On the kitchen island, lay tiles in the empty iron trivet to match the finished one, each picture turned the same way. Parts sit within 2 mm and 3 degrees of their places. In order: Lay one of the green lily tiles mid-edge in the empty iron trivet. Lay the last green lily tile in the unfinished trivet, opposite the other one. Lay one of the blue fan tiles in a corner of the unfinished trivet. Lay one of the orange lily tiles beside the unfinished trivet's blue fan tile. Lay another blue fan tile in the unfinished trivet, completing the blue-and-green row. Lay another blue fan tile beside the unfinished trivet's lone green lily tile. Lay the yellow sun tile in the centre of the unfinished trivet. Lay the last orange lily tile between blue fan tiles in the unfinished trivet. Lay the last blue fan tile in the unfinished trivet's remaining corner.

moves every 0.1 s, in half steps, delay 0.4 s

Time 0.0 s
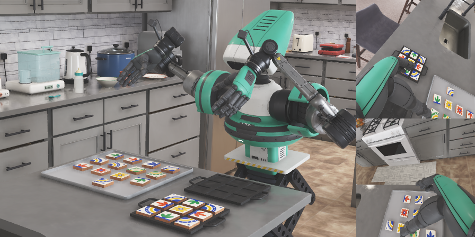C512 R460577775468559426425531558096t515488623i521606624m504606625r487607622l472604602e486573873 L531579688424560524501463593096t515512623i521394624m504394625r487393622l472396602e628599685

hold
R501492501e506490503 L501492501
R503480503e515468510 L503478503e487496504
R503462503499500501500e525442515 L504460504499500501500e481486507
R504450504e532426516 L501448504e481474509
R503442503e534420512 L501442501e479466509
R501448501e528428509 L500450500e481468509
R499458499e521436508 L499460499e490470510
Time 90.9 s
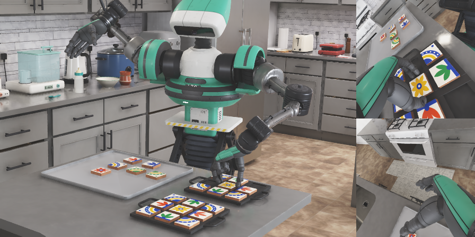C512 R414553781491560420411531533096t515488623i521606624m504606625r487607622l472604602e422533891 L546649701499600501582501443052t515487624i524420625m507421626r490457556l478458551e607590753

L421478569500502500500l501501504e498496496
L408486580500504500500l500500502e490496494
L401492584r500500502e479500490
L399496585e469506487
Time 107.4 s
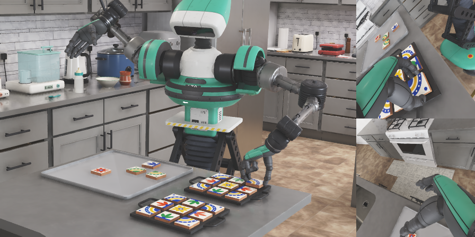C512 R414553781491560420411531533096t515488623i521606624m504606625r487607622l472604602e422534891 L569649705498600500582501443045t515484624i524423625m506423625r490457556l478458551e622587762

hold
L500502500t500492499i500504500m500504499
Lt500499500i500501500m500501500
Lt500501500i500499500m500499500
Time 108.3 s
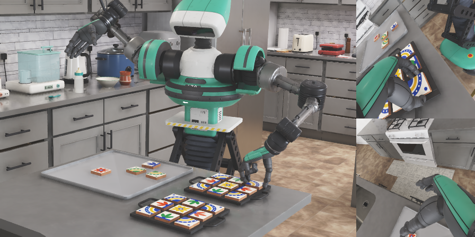C512 R414553781491560420411531533096t515488623i521606624m504606625r487607622l472604602e422534891 L569650705499600500582501443047t515485624i524422625m506422626r490457556l478458551e621588762

L496470502497502499500r500502503l500501501
L495464503496504500500r500502506l500502505
L488452506488510499500r500501505l500501504
L479442511483516497500r500500503l501501506
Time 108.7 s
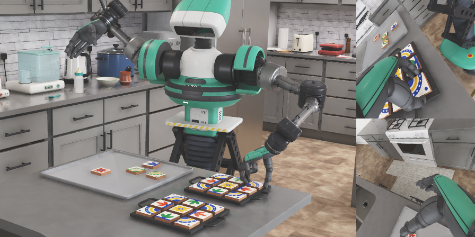C512 R414553781491560420411531533096t515488623i521606624m504606625r487607622l472604602e422534891 L569650705499600500582501443051t515486624i524420625m506421626r490457556l478458551e622587762

L471436514479522497500r500500502
L466436517474526497500r500500502l501501504
L460440518470530497500r500500502l500500502
L456444520467532497500r500500502
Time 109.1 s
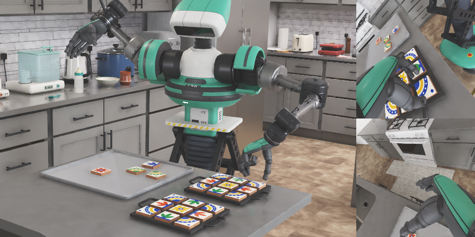C512 R414553781491560420411531533096t515488623i521606624m504606625r487607622l472604602e422534891 L568642706499600496580498440051t515487624i524420625m506420626r490459561l478460554e623585762

L455448523464534496500r500500502e506478504
L452452524460538496500r500500502
L447456524458542497500
L446460525455544496500
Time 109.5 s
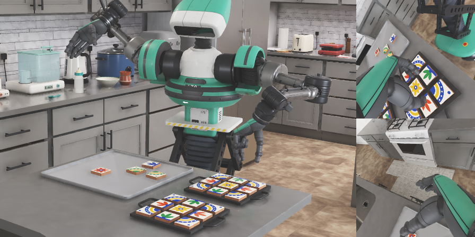C512 R414553781491560420411531533096t515488623i521606624m504606625r487607622l472604602e422533891 L561629708499597478568484428051t515487624i524420625m506420626r490459563l479461559e625581764

L444466526454544494500
L443472524453546495500
L446478523455544496500
L454486521462538497500
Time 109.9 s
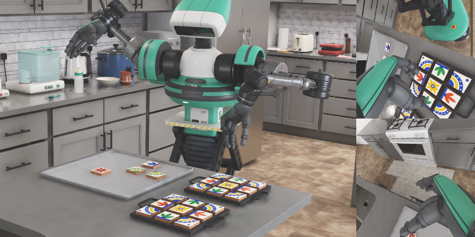C512 R414553781491560420411531534096t515488623i521606624m504606625r487607622l472604602e422533891 L550619712492587452546461421051t515487624i524420625m506420626r490459566l478461559e626578764

L465492515472528498500
L478498509481520498500
L489500505490510498500
L496500502
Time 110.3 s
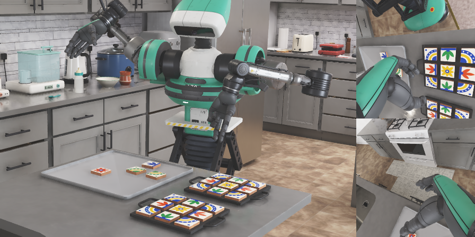C512 R414553781491560420411531534096t515488623i521606624m504606625r487607622l472604602e422533891 L538612716476568431519434428051t515487624i524420625m506420626r490459566l478461559e625577763

L500500500500500500500
hold
hold
hold
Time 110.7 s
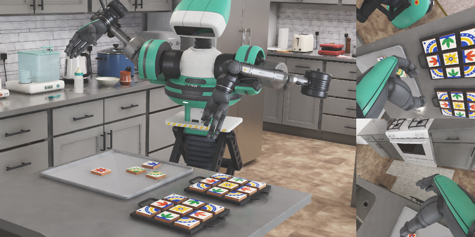C512 R414553781491560420411531533096t515488623i521606624m504606625r487607622l472604602e422533891 L532611718466558425508423437051t515487624i524420625m506420626r490459566l478461559e624577762

hold
hold
hold
hold
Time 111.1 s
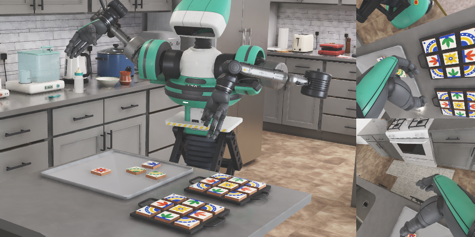C512 R414553781491560420411531533096t515488623i521606624m504606625r487607622l472604602e422533891 L532611718466557425508423437051t515487624i524420625m506420626r490459566l478461559e624577762

hold
hold
hold
hold
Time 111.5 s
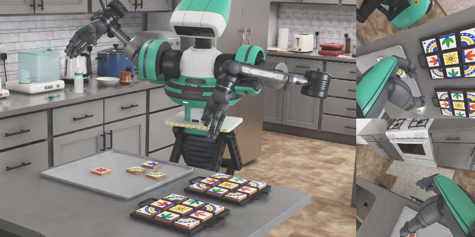C512 R414553781491560420411531533096t515488623i521606624m504606625r487607622l472604602e422533891 L532611718466558425508423437051t515487624i524420625m506420626r490459566l478461559e624577762

done
